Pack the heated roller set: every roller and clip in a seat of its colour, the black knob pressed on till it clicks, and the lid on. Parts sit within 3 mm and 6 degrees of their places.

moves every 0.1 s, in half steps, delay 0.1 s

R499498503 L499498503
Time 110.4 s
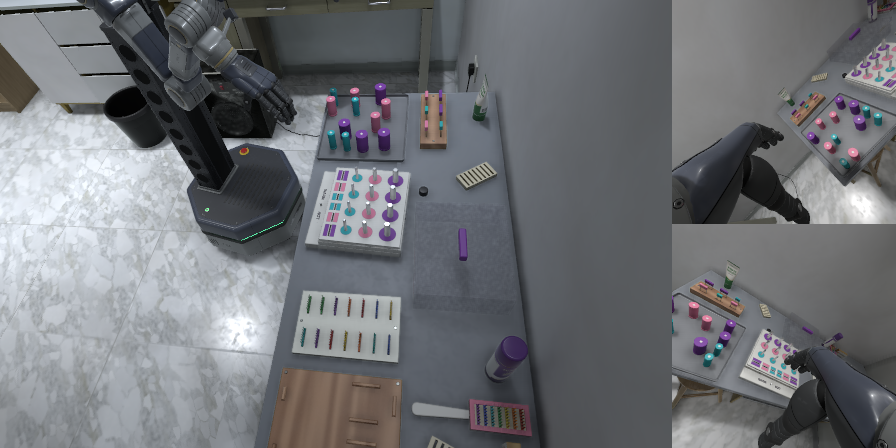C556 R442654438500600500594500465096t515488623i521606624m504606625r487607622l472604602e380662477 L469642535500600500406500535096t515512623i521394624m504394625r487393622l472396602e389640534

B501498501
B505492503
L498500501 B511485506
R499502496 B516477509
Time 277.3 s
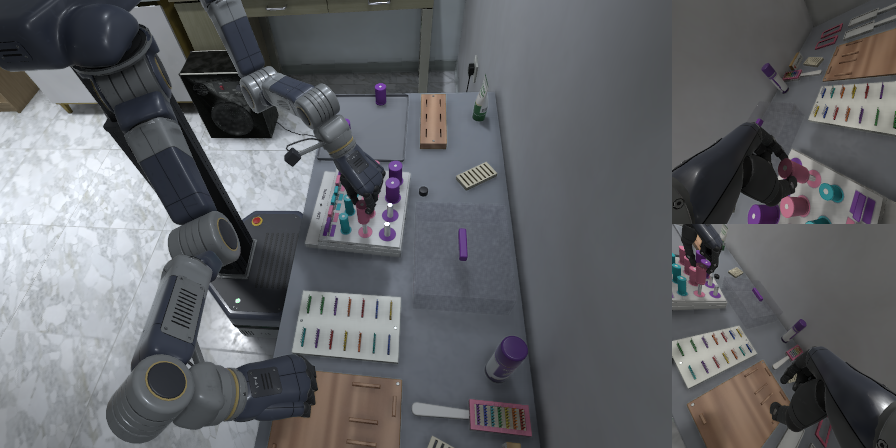C556 R464660284500600500595500531017t515524624i515569626m506544574r490540566l479539560e427640339 L492683385500600501430500571013t515473624i515435625m507455563r490458556l478458551e433660464

hold
hold
L498498504
hold
hold
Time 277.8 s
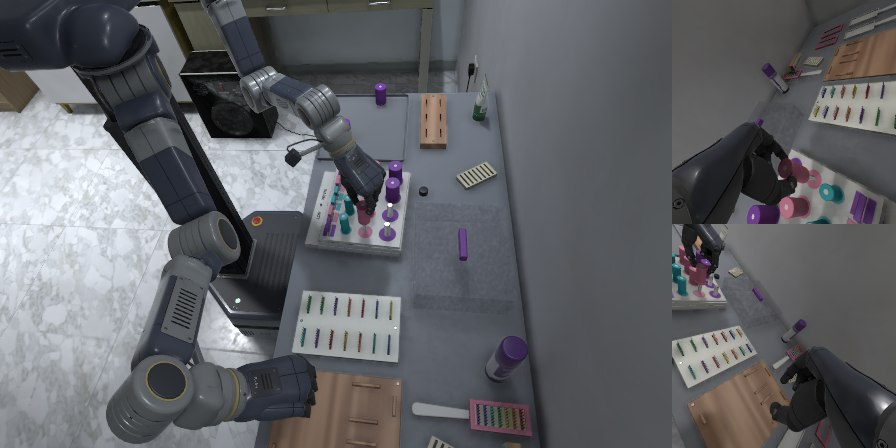C556 R464660284500600500595500531017t515524624i515569626m506544574r490540566l479539560e427640339 L492683385500600500430500571013t515473624i515435625m507455563r490458556l478458551e433660464

L498502502
L496506500
L496510500
L498514502
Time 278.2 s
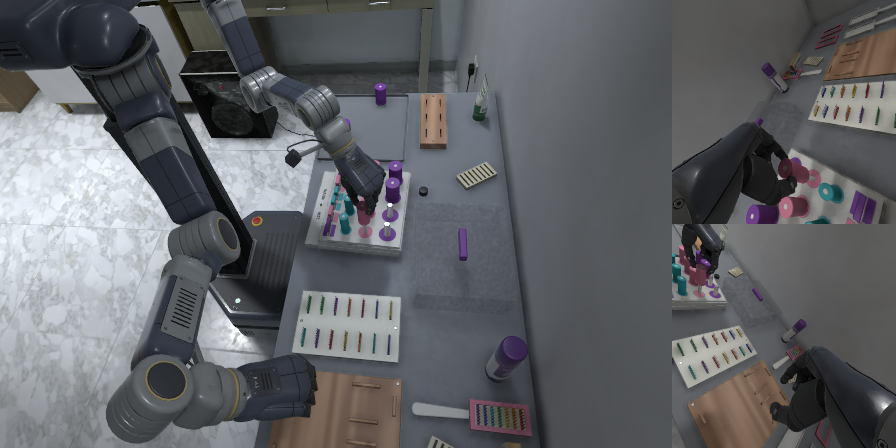C556 R464660284500600500595500531017t515524624i515569626m506544574r490540566l479539560e427640339 L492684384500600500430500571013t515473624i515435625m507455563r490458556l478458551e433660464

L498526504
L498538504
L498540502
L500536502
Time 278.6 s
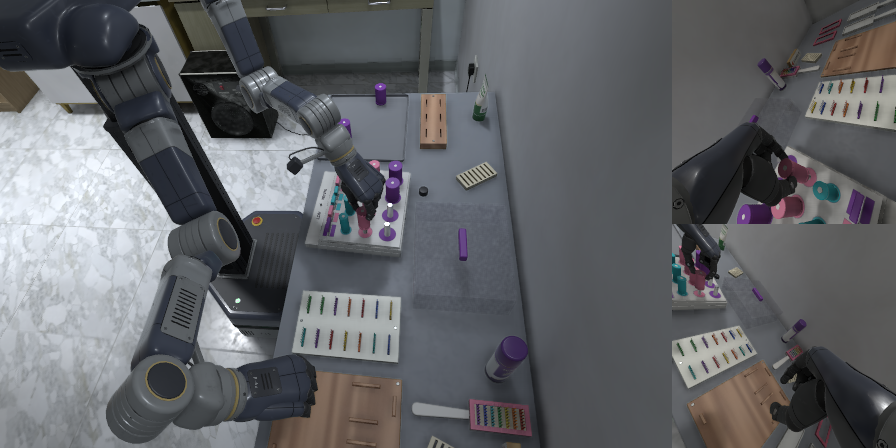C556 R464660284500600500595500531017t515524624i515569626m506544574r490540566l479539560e427640339 L492690385500600500430500571013t515473624i515435625m507455563r490458556l478458551e432661466

L498524502
L498510502
hold
L498498502
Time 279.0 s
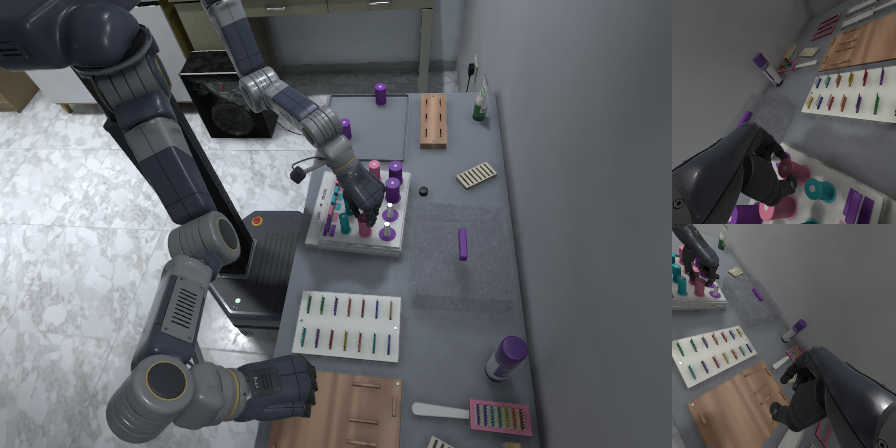C556 R464660284500600500595500531017t515524624i515569626m506544574r490540566l479539560e427640339 L492696384500600500430500571013t515473624i515435625m507455563r490458556l478458551e432662467

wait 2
Lt500492498i501508498
Lt501500500i500501500
Lt500502500i500499500
Lt500503500i500497500
Lt500503500i500496500
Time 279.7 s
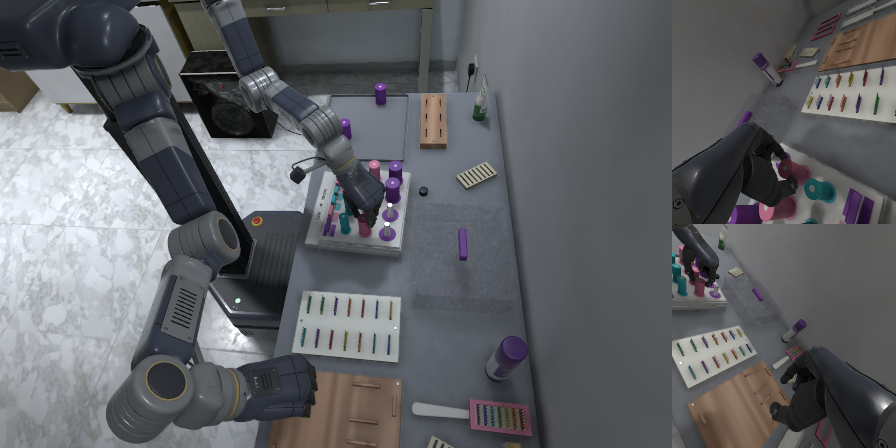C556 R464660284500600500595500531017t515524624i515569626m506544574r490540566l479539560e427640339 L492696384500600500430500571015t515475624i515434626m507455563r490458556l478458551e432662467

L498494502t500507500i500491500m500501503r500501502l500501501
L498476502t500505500i500493500m500501506r500503503l501502505
L498454508r500501506l500501504
L495444536m500500506r500501504l501502504
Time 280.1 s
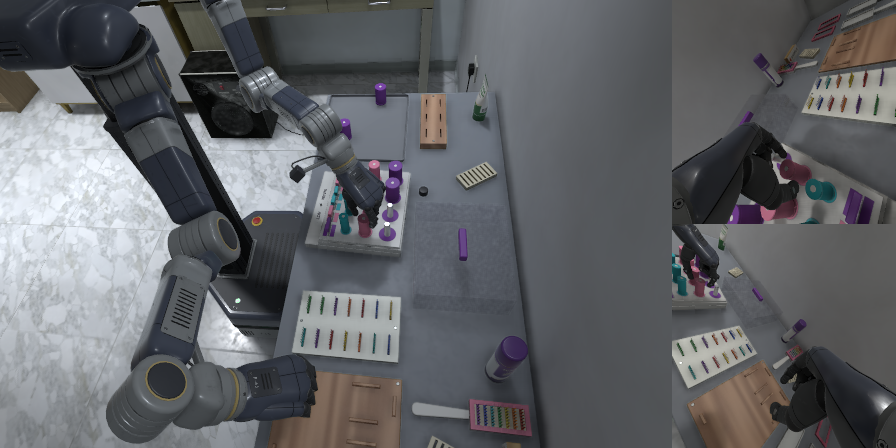C556 R464660284500600500595500531017t515524624i515569626m506544574r490540566l479539560e427640339 L492694384500600500430500571024t515480624i515426626m507456565r490459558l478459552e432662467

L490448568m499500506r500500503l500501504
L488472594r500500502l501501504
L485498608r500500502
L485512612r500500502
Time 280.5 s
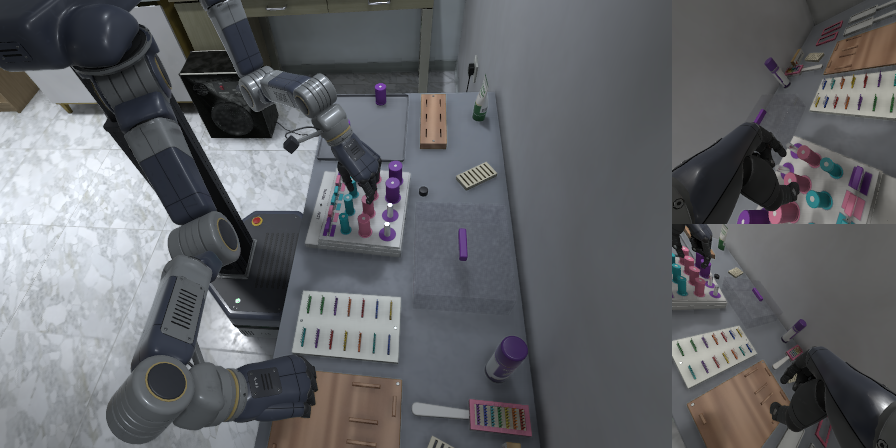C556 R464660284500600500595500531017t515524624i515569626m506544574r490540566l479539560e427640339 L490684397500600500430500571026t515481624i515425626m506456573r490460562l478461558e430665473

L487514612m500500501r500500502l500500501
L485514612r500500502
L485512612r500500502
L485512612
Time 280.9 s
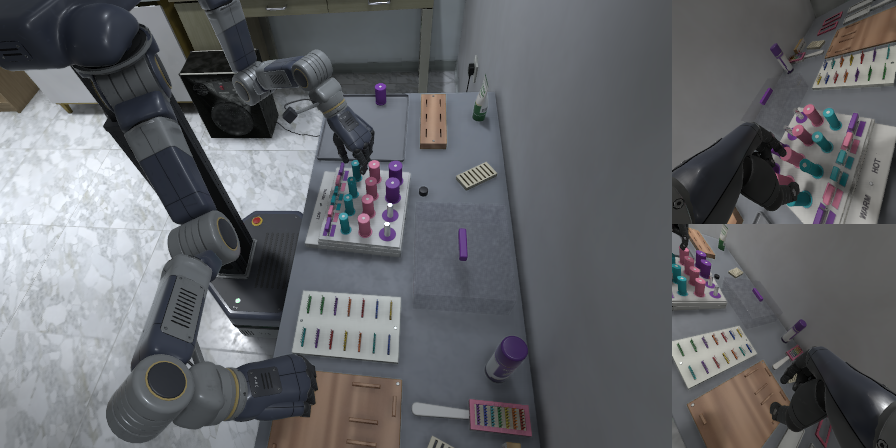C556 R464660284500600500595500531017t515524624i515569626m506544574r490540566l479539560e427640339 L487686421500600500430501571026t515481624i515425626m506456574r490460565l479461559e421672489

L485512610
L485512610
L485512610
L485512610
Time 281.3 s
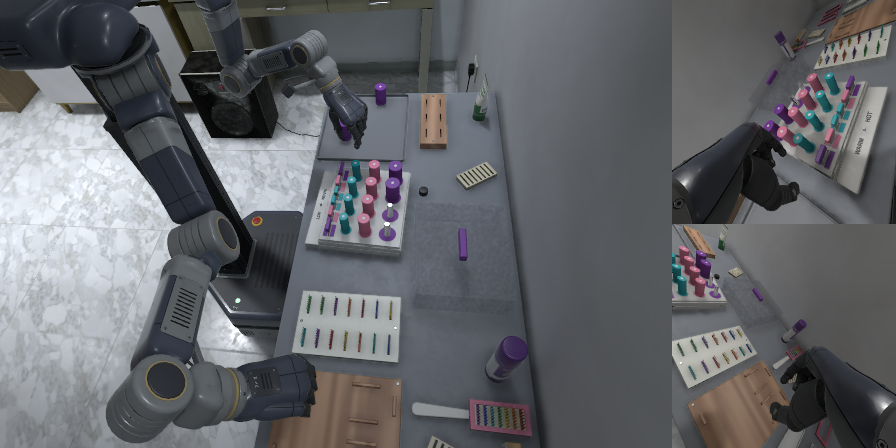C556 R464660284500600500595500531017t515524624i515569626m506544574r490540566l479539560e427640339 L484689445500600500430500571026t515481624i515425626m506456574r490460566l479461560e409673501

L485514610
L487518608
L488526598
L490536562
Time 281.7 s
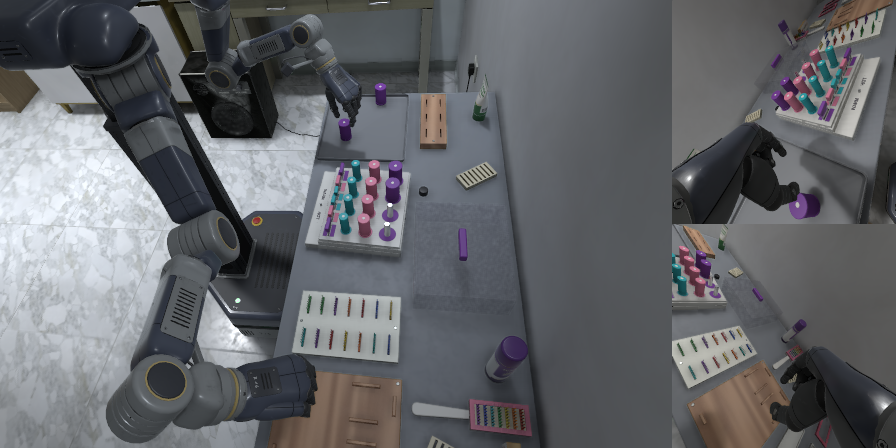C556 R464660284500600500595500531017t515524624i515569626m506544574r490540566l479539560e427640339 L481692469500600500430500571026t515481624i515425626m506456574r490460566l479461560e397671507

L495540528e484496514
L500526510e494498512
hold
hold
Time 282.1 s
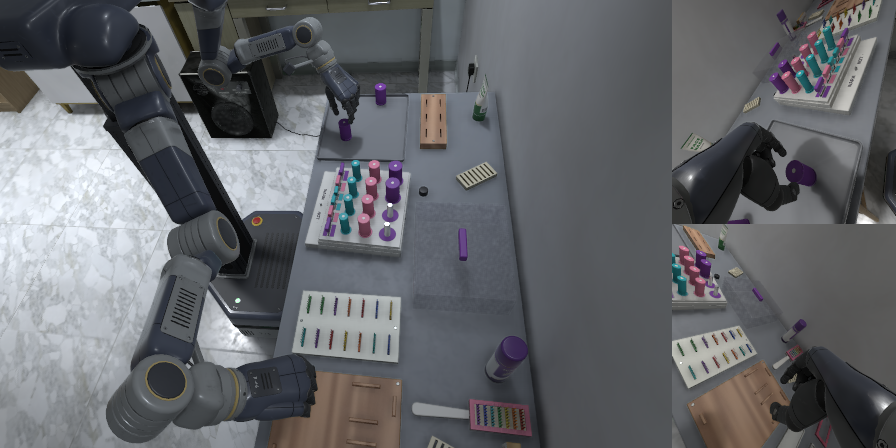C556 R464660284500600500595500531017t515524624i515569626m506544574r490540566l479539560e427640339 L480700478500600500430500571026t515481624i515425626m506456574r490460566l479461560e392670510

L498500500
hold
hold
L498508502
L496518502
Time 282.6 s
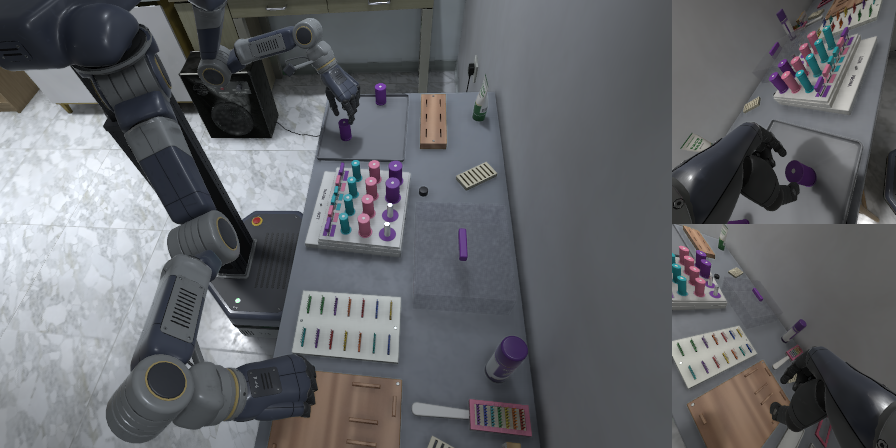C556 R464660284500600500595500531017t515524624i515569626m506544574r490540566l479539560e427640339 L480700478500600500430500571026t515481624i515425626m506456574r490460566l479461560e391670510

L496524502
L498526502
L498518502
L500510502
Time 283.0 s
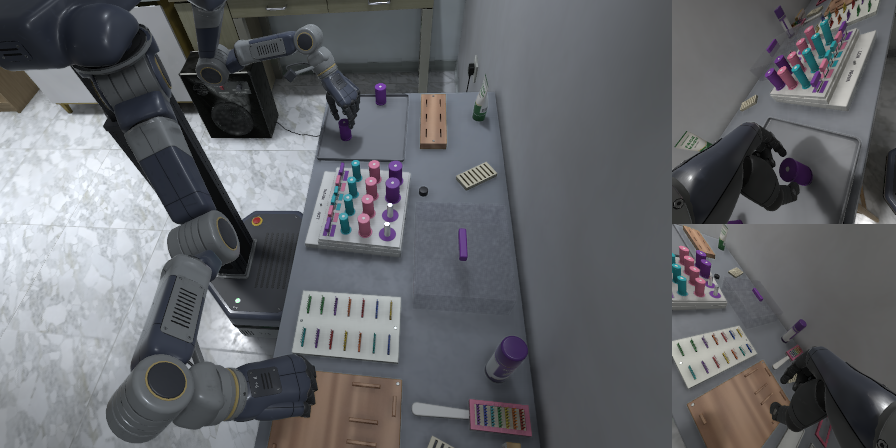C556 R464660284500600500595500531017t515524624i515569626m506544574r490540566l479539560e427640339 L480705478500600500430500571026t515481624i515425626m506456574r490460566l479461560e390669511

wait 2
L498498502
hold
Lt500496500i500505500
Li500506500
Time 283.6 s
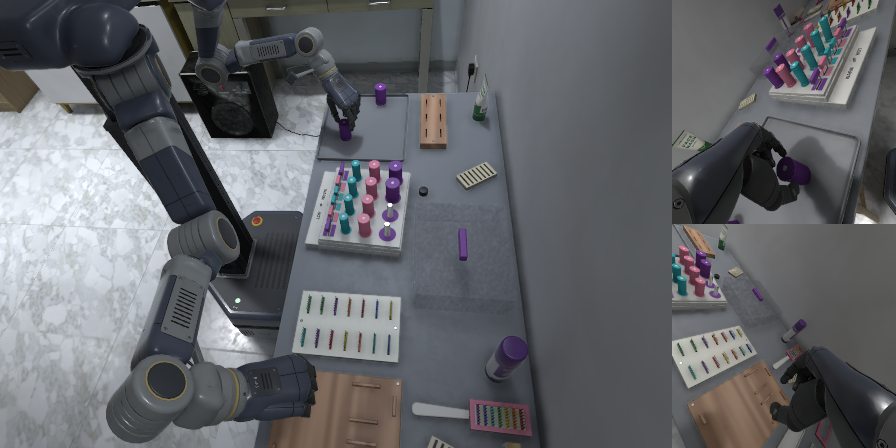C556 R464660284500600500595500531017t515524624i515569626m506544574r490540566l479539560e427640339 L480706478500600500430500571026t515481624i515425626m506456574r490460566l479461560e390669511

Lt500496500i500506500
Lt500496500i500506499
Li500506499
Lt500499500i500504499
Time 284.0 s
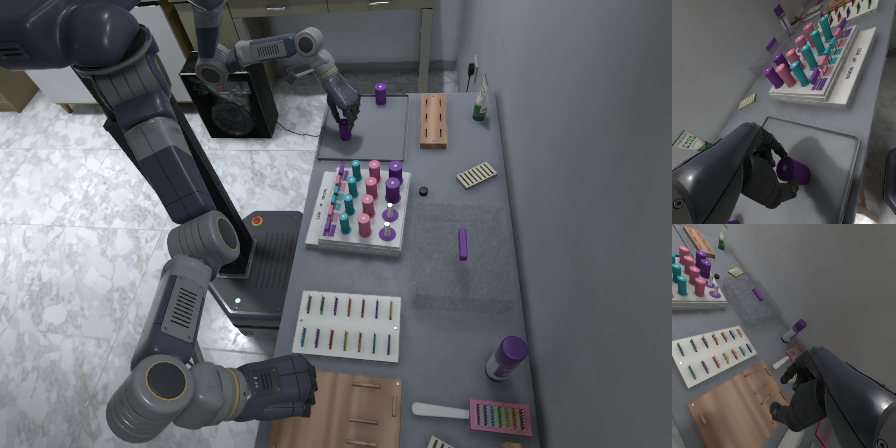C556 R464660284500600500595500531017t515524624i515569626m506544574r490540566l479539560e427640339 L480706478500600500430500571019t515477624i515430626m506456574r490460566l479461560e390669511

L500496500t501492498i501509498m500500499r500500498l500499499
L502484490t502485496i502515496m500500497r500500497l501500497
L507472476t502483496i502517496
L515462450i502517495m500500497r500500497l501499497
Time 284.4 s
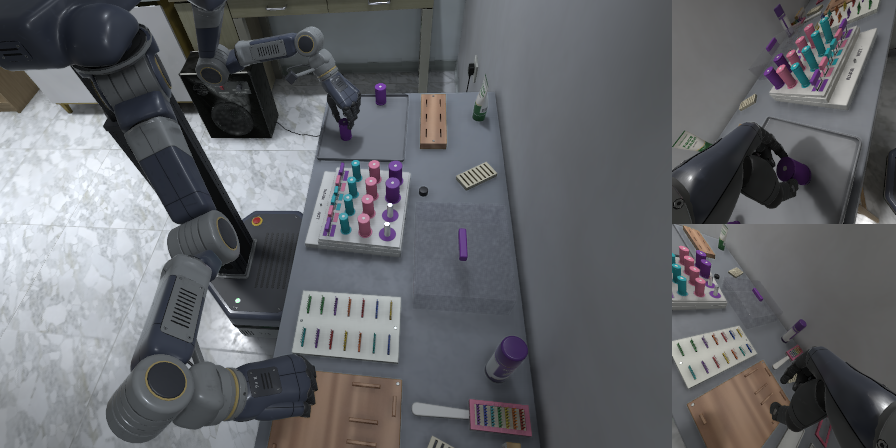C556 R464660284500600500595500531017t515524624i515569626m506544574r490540566l479539560e427640339 L481705477500600500430500571017t515476624i515432625m506456573r490460565l479461558e391670511

L524454427t501484496m500500497r500500497l501500497
L526452419m500500497
L526452417t501483496m500500497r500500497l500500498
L526450417
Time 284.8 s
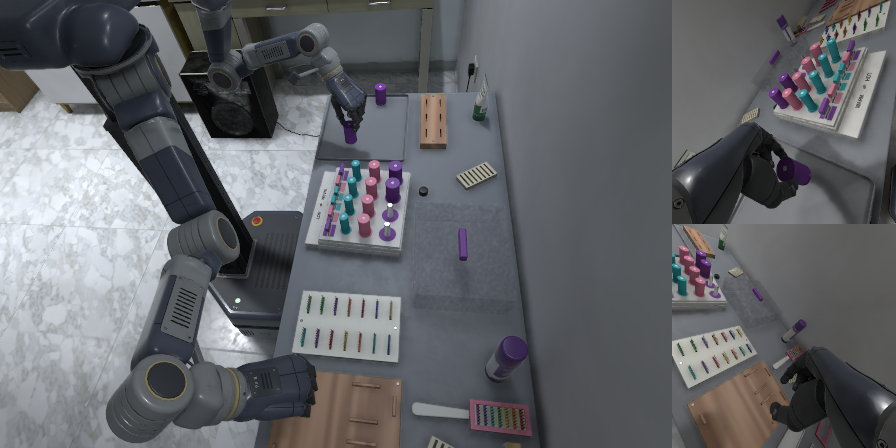C556 R464660284500600500595500531017t515524624i515569626m506544574r490540566l479539560e427640339 L485695462500600500430500571017t515476624i515433625m506456569r490460561l479461555e401672505

L526450417m500500497r500499497l500500498
L526452417
L526452417m500500497l500499498
L526450417
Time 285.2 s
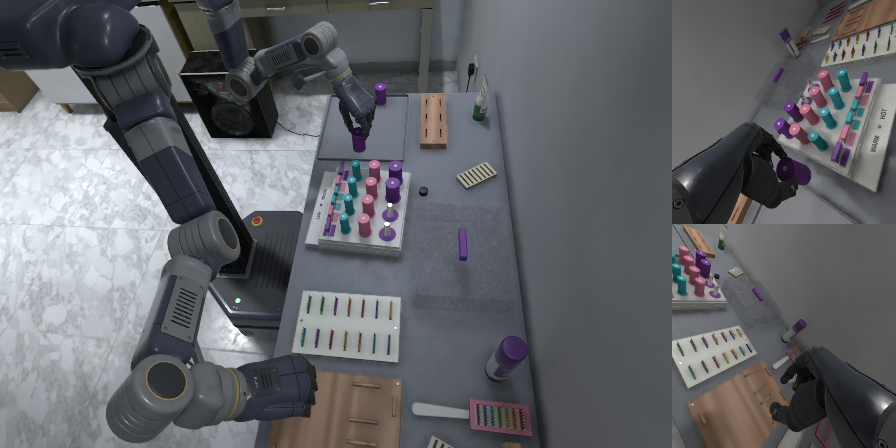C556 R464660284500600500595500531017t515524624i515569626m506544574r490540566l479539560e427640339 L492685443500600500430500571017t515476624i515433625m506456565r490460558l479461553e417673494

L526450417m500499498r499499499
L526450417
L526452417
L526454417r500499499l500499499e546460431
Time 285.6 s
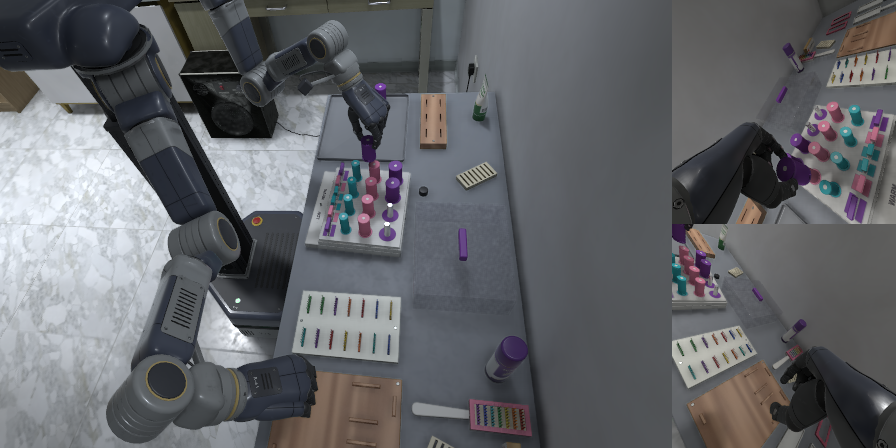C556 R464660284500600500595500531017t515524624i515569626m506544574r490540566l479539560e427640339 L498674424500600501430499571017t515476624i515433625m506455563r490459557l479459552e431668480

L528458417
L528482415
L526512419
L517548442
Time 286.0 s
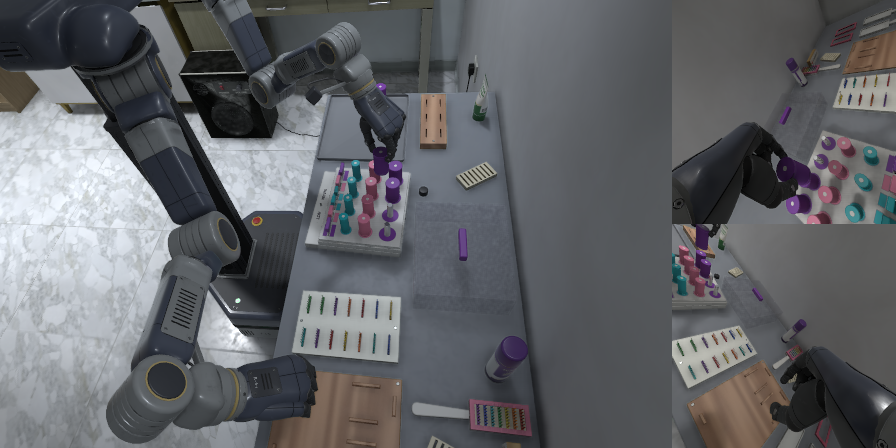C556 R464660284500600500595500531017t515524624i515569626m506544574r490540566l479539560e427640339 L505667405500600501430499571017t515476624i515433625m506455563r490458556l478458551e440659466

L509574468
L502572490
L498550500
L498526504
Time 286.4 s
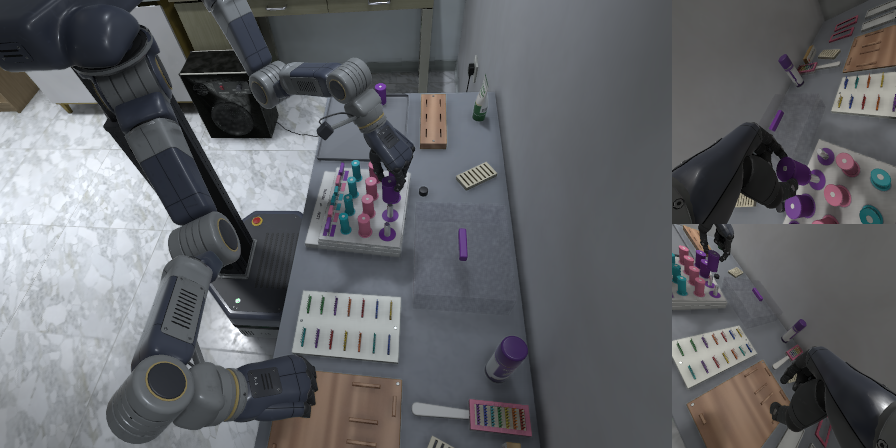C556 R464660284500600500595500531017t515524624i515569626m506544574r490540566l479539560e427640339 L508680395500600501430499571017t515476624i515433625m506455563r490458556l478458551e440658465

hold
hold
L498500502
hold
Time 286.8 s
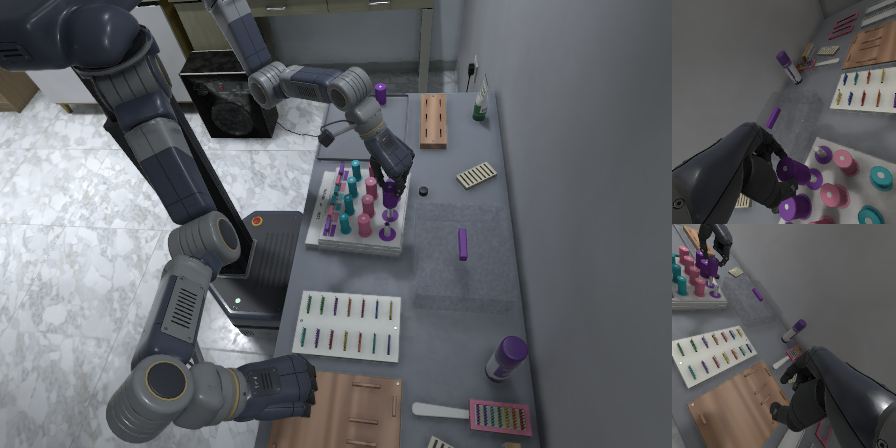C556 R464660284500600500595500531017t515524624i515569626m506544574r490540566l479539560e427640339 L508683395500600500430500571017t515476624i515433625m506455563r490458556l478458551e439659466

hold
hold
L498502502
L498504502
L496508502
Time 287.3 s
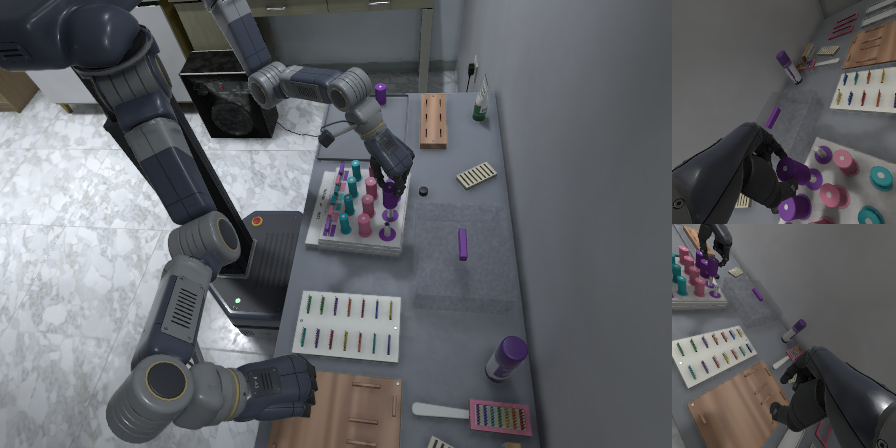C556 R464660284500600500595500531017t515524624i515569626m506544574r490540566l479539560e427640339 L508684395500600500430500571017t515476624i515433625m506455563r490458556l478458551e439659467

L498512502
L498526502
L498538504
L498540502
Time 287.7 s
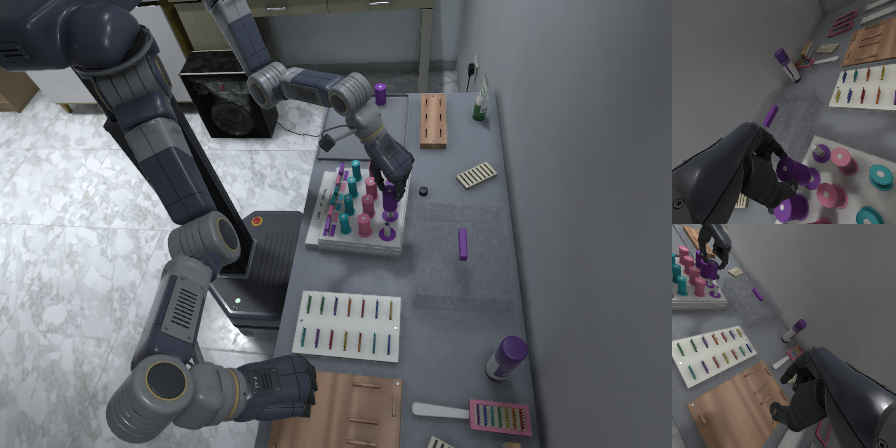C556 R464660284500600500595500531017t515524624i515569626m506544574r490540566l479539560e427640339 L508687395500600500430500571017t515476624i515433625m506455563r490458556l478458551e438660467

L498536502
L498522502
L498510502
hold
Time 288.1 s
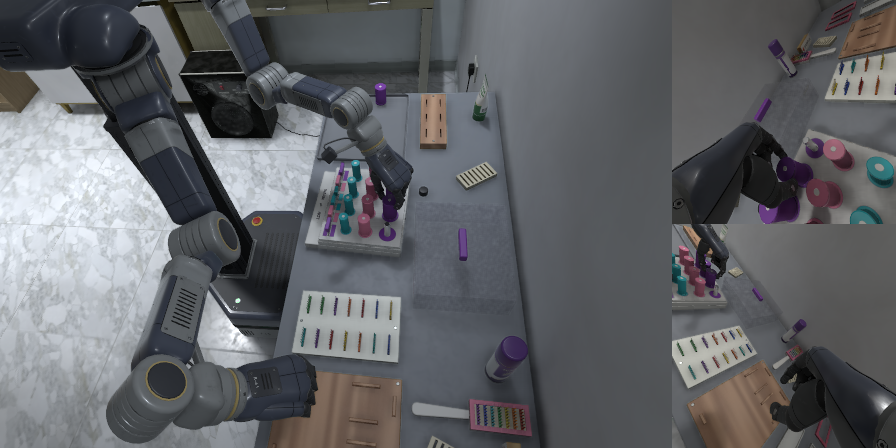C556 R464660284500600500595500531017t515524624i515569626m506544574r490540566l479539560e427640339 L508695395500600500430500571017t515476624i515433625m506455563r490458556l478458551e437661469

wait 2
Lt500491498i501508498
Lt501500500i500501500
Lt500502500i500499500
Lt500503500i500498500
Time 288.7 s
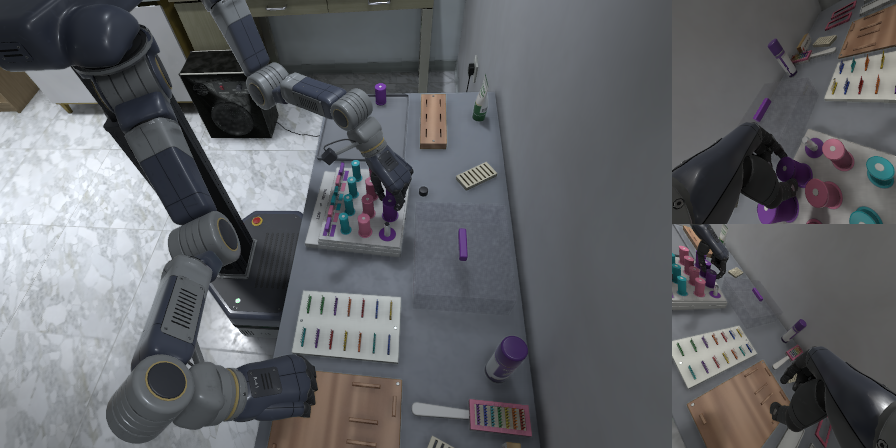C556 R464660284500600500595500531017t515524624i515569626m506544574r490540566l479539560e427640339 L508696395500600500430500571018t515477624i515432625m506455563r490458556l478458551e437661469

Lt500503500i500496500
L498494504t500503500i500496500
L498476504t500502500i500496500m500501503r500501502l500501501
L500458508m500500506r500503503l501502505
